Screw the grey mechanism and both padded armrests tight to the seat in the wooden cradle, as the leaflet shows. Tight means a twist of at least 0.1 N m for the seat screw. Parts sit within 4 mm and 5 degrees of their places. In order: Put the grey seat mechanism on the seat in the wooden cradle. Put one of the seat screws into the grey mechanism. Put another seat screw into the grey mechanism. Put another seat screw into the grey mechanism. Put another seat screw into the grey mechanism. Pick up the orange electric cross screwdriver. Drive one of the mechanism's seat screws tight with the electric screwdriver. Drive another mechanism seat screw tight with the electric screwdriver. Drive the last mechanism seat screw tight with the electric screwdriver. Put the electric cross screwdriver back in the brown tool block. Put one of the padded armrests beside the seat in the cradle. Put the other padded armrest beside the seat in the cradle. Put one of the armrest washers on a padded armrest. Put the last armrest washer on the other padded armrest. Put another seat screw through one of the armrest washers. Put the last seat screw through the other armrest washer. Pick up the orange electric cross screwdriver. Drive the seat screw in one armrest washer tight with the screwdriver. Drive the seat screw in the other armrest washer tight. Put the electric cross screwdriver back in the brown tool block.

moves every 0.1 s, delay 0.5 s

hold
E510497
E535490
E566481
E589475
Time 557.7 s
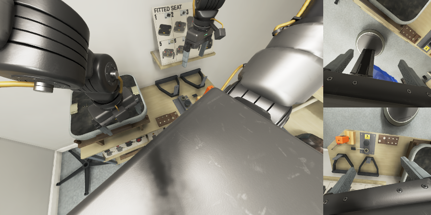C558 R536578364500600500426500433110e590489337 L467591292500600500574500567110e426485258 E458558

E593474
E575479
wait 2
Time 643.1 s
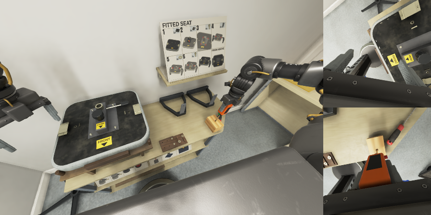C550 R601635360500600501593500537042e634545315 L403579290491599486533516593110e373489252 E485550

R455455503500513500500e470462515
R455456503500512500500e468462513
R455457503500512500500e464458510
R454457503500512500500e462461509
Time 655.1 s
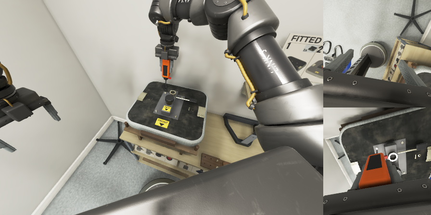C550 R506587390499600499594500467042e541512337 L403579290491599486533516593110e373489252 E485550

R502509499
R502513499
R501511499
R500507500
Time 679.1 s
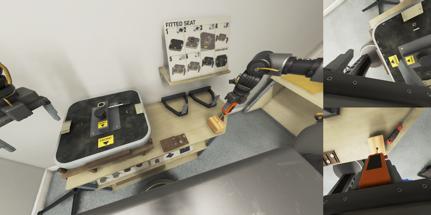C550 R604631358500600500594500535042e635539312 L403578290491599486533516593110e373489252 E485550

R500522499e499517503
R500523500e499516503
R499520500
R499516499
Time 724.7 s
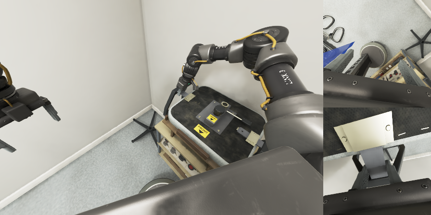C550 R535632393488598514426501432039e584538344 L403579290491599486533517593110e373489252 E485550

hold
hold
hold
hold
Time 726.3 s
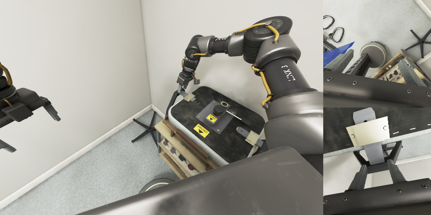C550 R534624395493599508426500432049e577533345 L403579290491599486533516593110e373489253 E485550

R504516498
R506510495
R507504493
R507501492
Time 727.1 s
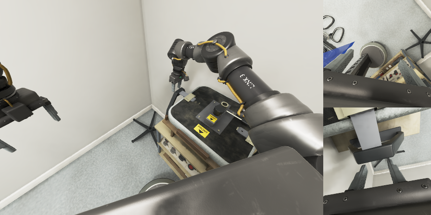C550 R526631402500600500426500433049e551543347 L403579290491599486533516593110e373489252 E485550

R510500489
R509500490
R508500491
R506500492
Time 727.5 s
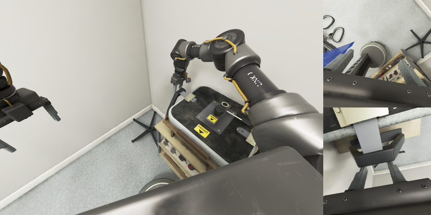C550 R529631400500600501426500433050e558541347 L403579290491599486533517593110e373489252 E485550

hold
R503500497
hold
hold
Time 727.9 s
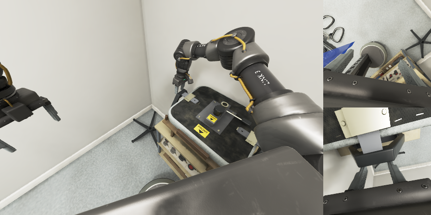C550 R532631397500600501426501433050e563539347 L403579290491599486533516593110e373489252 E485550

R501493499
R499485501
R498478502499500500500
R498476501500498500500
R500477497500494500500
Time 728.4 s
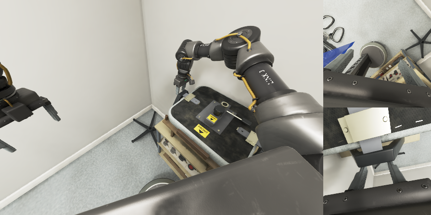C550 R533631395500600501426500432050e566539347 L403579290491599486533516593110e373489252 E485550

R504476492500490500476
R509473485499485500500
R513467480500482500500
R515463476500481500500
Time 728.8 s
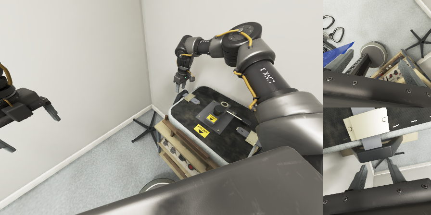C550 R532625396500600500426500432049e565536347 L403579290491599486533516593110e373489252 E485550

R515463475500482500500
R513467478499485500500
R511474482499487500500
R508481486499490500500
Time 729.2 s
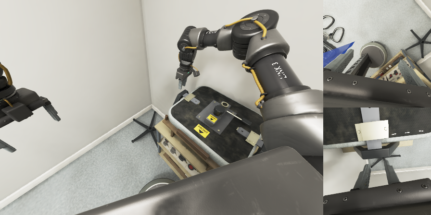C550 R534615392500600500438500422027e569529345 L403579290491599486533517593110e373489252 E485550

R506487490499493500500
R503493495
hold
hold
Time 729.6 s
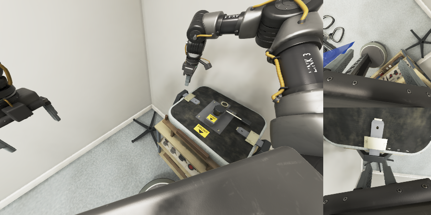C550 R540602384500600500457500410025e580518340 L403579290491599486533516593110e373489253 E485550

hold
R500500500
hold
R501500500
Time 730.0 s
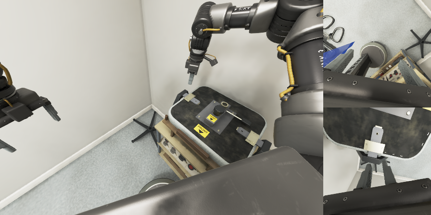C550 R542597380500600500465500406025e584514337 L403579290491599486533516593110e373489252 E485550

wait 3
B500500498
B500500490
B500500478
R502500500 B500500466
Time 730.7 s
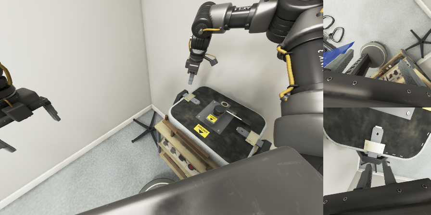C550 R542597380500600499464499407025e584514337 L403579290491599486533516593110e373489252 E485550

L502499501 B500500455
R503500500 B500500446
R502500500 L502500501 B500500437
B500500429
R501500499 B500500424
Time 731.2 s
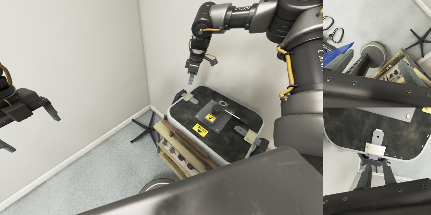C550 R542597380500600499464499407025e586514336 L403579290491599486533516593110e374489254 E485550

L501499500 B500500421
L501499500 B500500419
B500500419
B500500419
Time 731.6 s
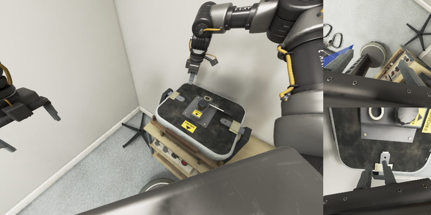C550 R542597380500600499464499407025e585514337 L403579290491599486533516593110e373489252 E485550

B500500422
B500500427
B500500435
B500500442
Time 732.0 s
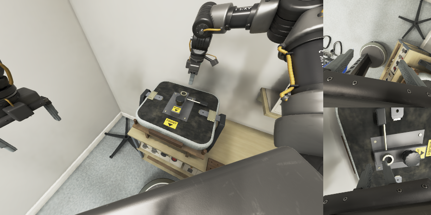C550 R543597380500600499464499407025e585514337 L403579290491599486533517593110e373489252 E485550

B500500452
B500500462
R498499500 L499500499 B500500473
L498500498 B500500484
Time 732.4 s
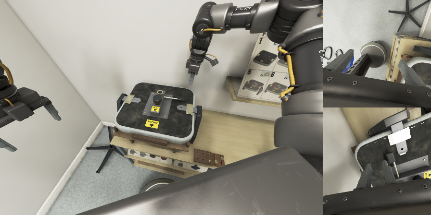C550 R543597380499600499464499407025e585514337 L403579290491599486533517593110e373489253 E485550

R497500500
hold
hold
hold
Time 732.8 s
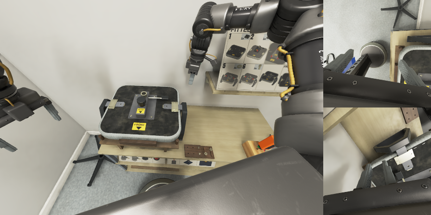C550 R543597380499600499464499407025e586514336 L403579290491599486533517593110e373489254 E485550

hold
hold
R504504491500494500500
R509509481500486500500
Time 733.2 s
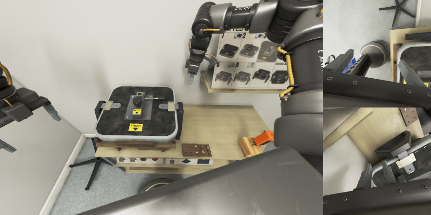C550 R542597380500600499464499407025e584514337 L403579290491599486533517593110e373489252 E485550

R515515468500477500500
R520520459500471500500
R523525454500466500500
R524529454500464500500e536510488
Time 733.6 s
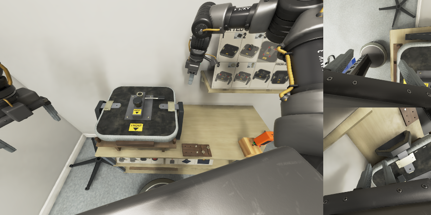C550 R542597380500600499464499407025e584514337 L403579290491599486533516593110e373489252 E485550

R523534456500463500500e531514490
R522539460499464500500e528518492
R521543464499466500500e525530496
R522545467499468500500e527536496
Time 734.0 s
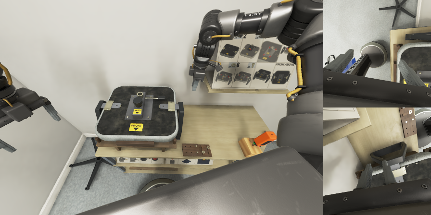C550 R547603370500600500490500400025e594516334 L403579290491599486533516593110e373489252 E485550

R522548469500469500500e525540496
R522549471500471500500e525544494
R520549472500472500500e522545493
R519549472500473500500e522547490
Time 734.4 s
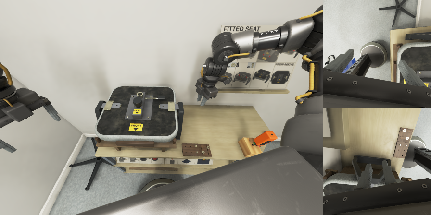C550 R556616353500600500539500408025e607521331 L403579290491599486533516593110e373490252 E485550

R519550471500474500500e519542489
R519549471500475500500e518541486
R518549471500475500500e518538485
R516547472500476501500
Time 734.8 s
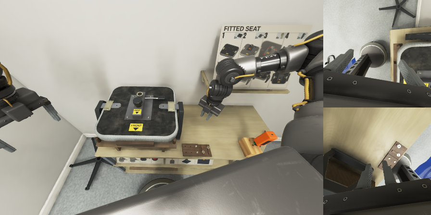C550 R564634340500600500573500432025e616536329 L403579290491599486533516593110e373489252 E485550

R514540475501480501500
R512535479501483500500
R509525485500487500500
R506517490500491500500
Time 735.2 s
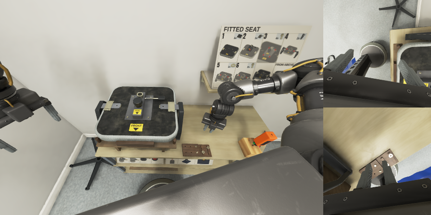C550 R572654329501600499592499462025e624554325 L403579290491599486533516593110e373490252 E485550

R503509495
hold
hold
hold
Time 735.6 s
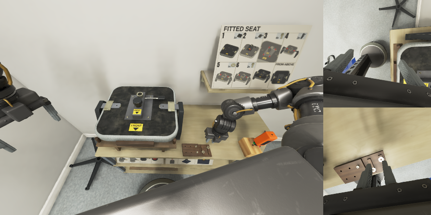C550 R577670319500600500599500489025e628565320 L403579290491599486533516593110e373489252 E485550

R500509499500499500500
R500519498
R500523498e500517497
R500519500500500501500
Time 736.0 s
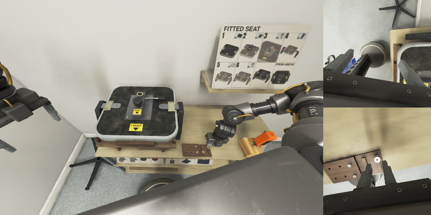C550 R579675317500600500600500497025e629568318 L403579290491599486533516593110e373490252 E485550

R500515500
R500511500
R500506499
R500502500
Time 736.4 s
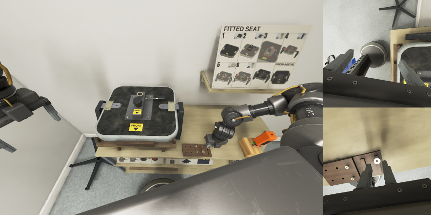C550 R579679316500600500600500498025e628570318 L403579290491599486533516593110e373490252 E485550

hold
R500500500500500500474
hold
hold
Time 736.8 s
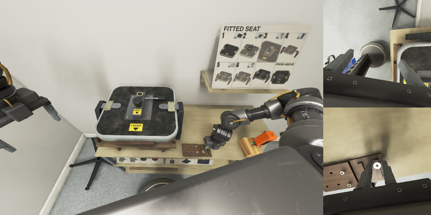C550 R579685316500600500600500498025e628575317 L403579290491599486533516593110e373489252 E485550

hold
hold
hold
R500492500
R500484500
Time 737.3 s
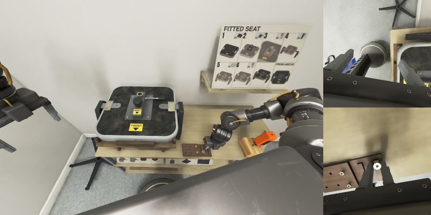C550 R579685316500600500600500498017e628575317 L403579290491599486533516593110e373489252 E485550

R499477501
R496474501
R490466505
R483459508
R475454512e482475523
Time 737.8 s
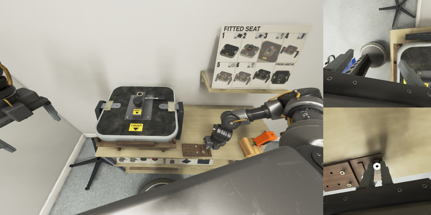C550 R579684316500600500600500498017e628575317 L403579290491599486533516593110e373489252 E485550

R469452515
R465451517
R463452518
R463453518e463466528
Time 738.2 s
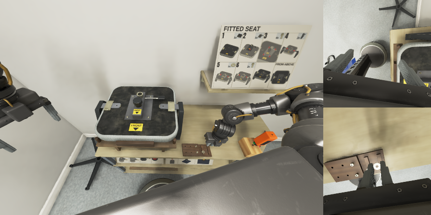C550 R577672318499600500600501498017e629570317 L403579290491599486533516593110e373489252 E485550

R462453518e461457525
R462454518e459453521
R460456518e461457516
R458457520e459455512
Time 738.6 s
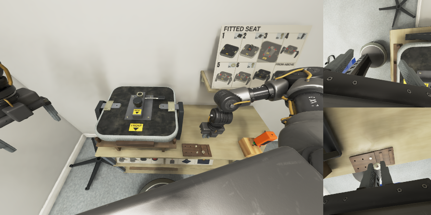C550 R565653323499600500600501498017e622560326 L403579290491599486533517593110e373489252 E485550

R457461521e459459509
R454465524e457465508
R452471525
R450478529
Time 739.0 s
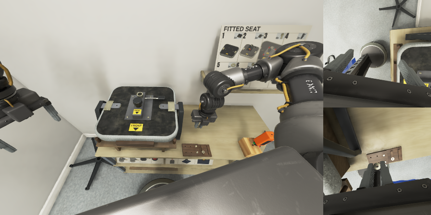C550 R552638329500600500600500498017e607544336 L403579290491599486533517593110e373490252 E485550

R450484531
R451493533
R454500533
R463507529
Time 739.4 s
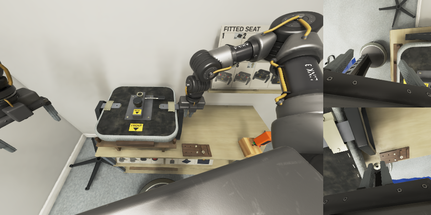C550 R533621339500600500600500498017e591529340 L403579290491599486533516593110e373490253 E485550

R472511524
R482513516
R490513509
hold
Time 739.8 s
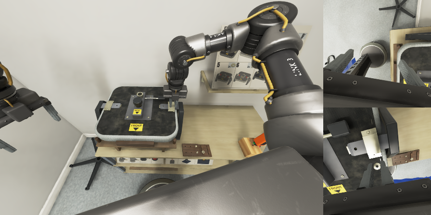C550 R514615351500600499600500498017e573524343 L403579290491599486533516593110e373490252 E485550

R500504501
hold
hold
hold
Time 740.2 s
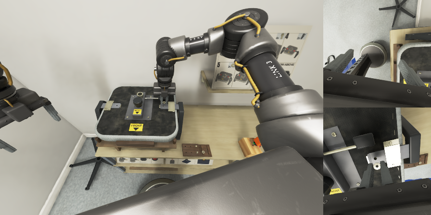C550 R503619359500600499600500498017e559528345 L403579290491599486533516593110e373489252 E485550

hold
hold
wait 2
R501503500
R501507500
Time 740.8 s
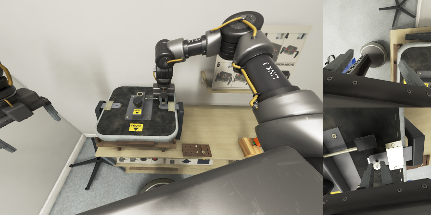C550 R503621360500600500600500498017e558530345 L403579290491599486533516593110e373490252 E485550

R500510500
R500510500e496502500
R500508500e498501500
R500506500e499504501
R500505500e500504501
R500505500e499505501
R500505499e498502500
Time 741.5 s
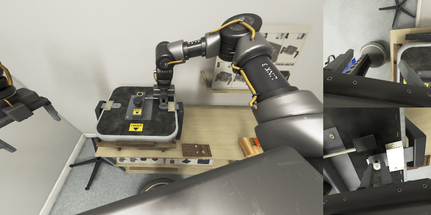C550 R503623360500600500600500498017e558531346 L403579290491599486533516593110e373490252 E485550

R500505499e500504501
Re499501500
R500501500
hold
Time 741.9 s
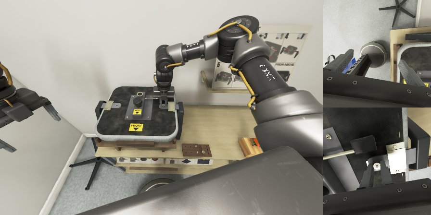C550 R503626360500600500600500498017e558532346 L403579290491599486533516593110e373490252 E485550

hold
hold
R500500500500500500510
R500500500500500500509
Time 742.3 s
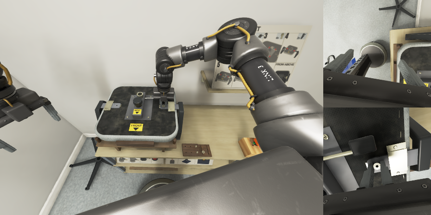C550 R503628360500600500600500498017e557533346 L403579290491599486533516593110e373489252 E485550

hold
hold
hold
hold
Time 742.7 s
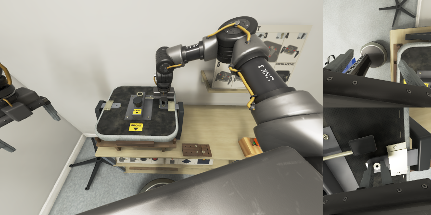C550 R503627360500600500600500498017e557533346 L403578290491599486533516593110e373489252 E485550

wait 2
R500493500
R501485499
R506482496
R514485490
R526490482
R536494474
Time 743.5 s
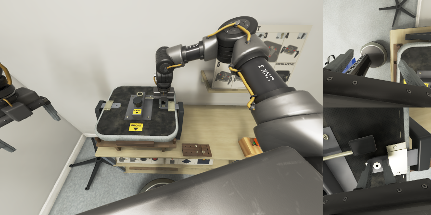C550 R503627360500600500600500498025e557533346 L403578290491599486533516593110e373489252 E485550

R544499469
R548503466
R549509465
R548514466
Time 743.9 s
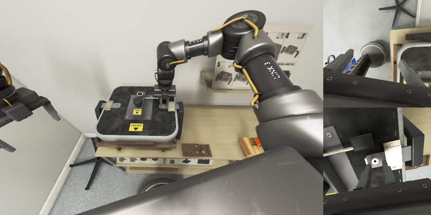C550 R505622358500600500600500498026e561529345 L403579290491599486533516593110e373489252 E485550

R547521468e540513492
R544528471
R541535474
R537541477
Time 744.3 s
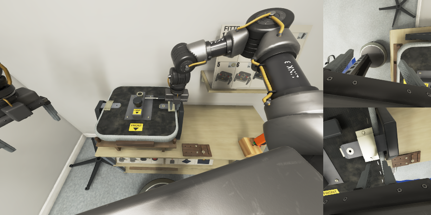C550 R520621347499600500600501498026e577528344 L403578290491599486533516593110e373489252 E485550

R534545479
R531547479
R529548477e522537491
R528548476e521538487
